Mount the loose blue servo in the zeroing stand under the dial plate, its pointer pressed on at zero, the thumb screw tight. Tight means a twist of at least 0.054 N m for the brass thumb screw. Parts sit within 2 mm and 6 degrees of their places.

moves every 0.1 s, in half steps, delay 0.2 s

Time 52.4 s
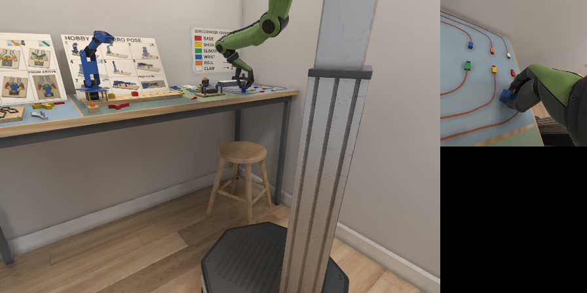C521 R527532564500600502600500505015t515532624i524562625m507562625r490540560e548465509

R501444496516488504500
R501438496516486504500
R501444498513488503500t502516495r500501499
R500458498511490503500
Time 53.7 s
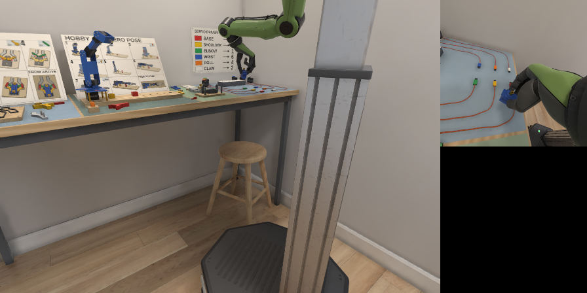C521 R527515564494598518598502518015t516532624i524562625m506561625r490543556e563466507

R513498445504460507500
R498506451495452505500
R486510462492450502500
R480512468489448499500
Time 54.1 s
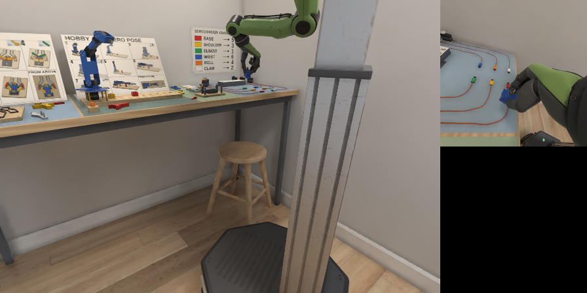C521 R531514556487596523594504535015t516532624i524562625m506561625r490543556e578465501

R477512467489448499500
R479512466491450498500
R479510466491450498500
R479508466493448496500
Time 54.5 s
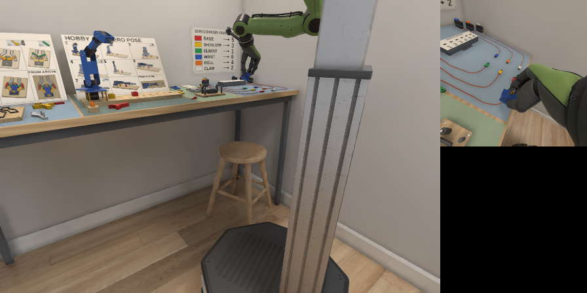C521 R527516548481598510575508566015t516532624i524562625m506561625r490543556e586464497

R477508467495448495500
R480506468497448497500
R482504468497448497500
R482504468499448496500
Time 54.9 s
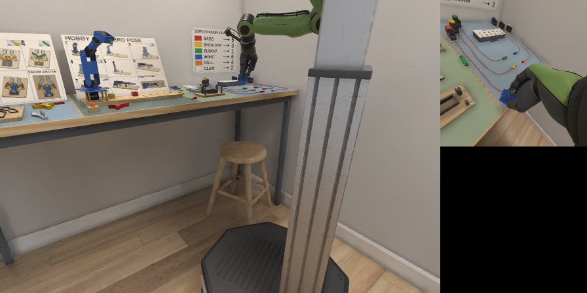C521 R523518541482598498546510588015t516532624i524562625m506561625r490543556e590464494

R481502466501448496500
R481500466501448496500
R483500465503450495500
R483498467505450497500
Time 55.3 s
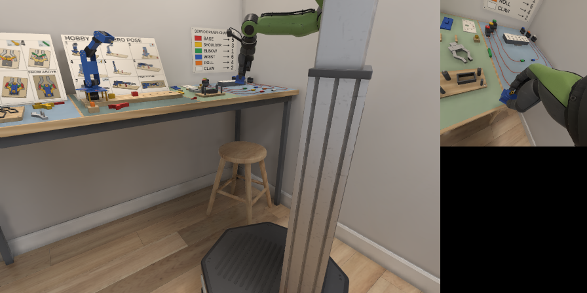C521 R520518534487599492511510599015t516532624i524562625m506561625r490543556e594463490

R485496467507448496500
R485494467509448496500t500516495
R485494465510450498500
R485492465512450499500
